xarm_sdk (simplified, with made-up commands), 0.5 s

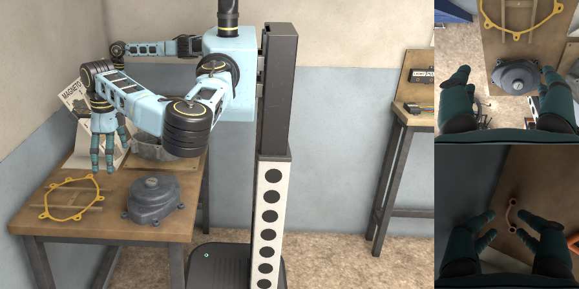R 577 -433 885, 16 8 -98, -88 -43 -18, 34, tips 19 -25 131, 19 25 131, -19 25 131, -19 -25 131. L 344 317 1018, 0 0 -100, 0 -100 0, 112, tips 19 66 131, 19 -66 131, -19 -66 131, -19 66 131. Base. Camera 11 1167 1520, 5 -88 -47, -100 -6 0
right.set_servo_cartesian([577.4, -432.8, 884.6, -169.5, 0.1, -64.1])
right.set_gripper_position(261)
right.move_thumb(18.6, -25.2, 131.2)
right.move_index(18.6, 25.3, 130.9)
right.move_middle(-18.6, 25.0, 130.9)
right.move_ring(-18.6, -25.0, 130.9)
left.set_servo_cartesian([344.2, 317.3, 1018.5, -180.0, 0.1, 0.0])
left.set_gripper_position(850)
left.move_thumb(18.6, 66.1, 131.0)
left.move_index(18.6, -66.1, 131.0)
left.move_middle(-18.6, -66.1, 131.0)
left.move_ring(-18.6, 66.1, 131.0)
base.move(0.0, 0.0, 0.0)

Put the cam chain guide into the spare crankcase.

right.set_servo_cartesian([577.6, -432.8, 873.4, -169.3, 0.0, -64.1])
right.set_gripper_position(262)
right.move_thumb(18.6, -25.4, 131.2)
right.move_index(18.6, 25.6, 131.0)
right.move_middle(-18.6, 25.3, 131.0)
right.move_ring(-18.6, -25.3, 131.0)
left.set_servo_cartesian([344.2, 317.7, 1018.3, -180.0, 0.1, 0.0])
base.move(-0.1, 0.0, 0.0)
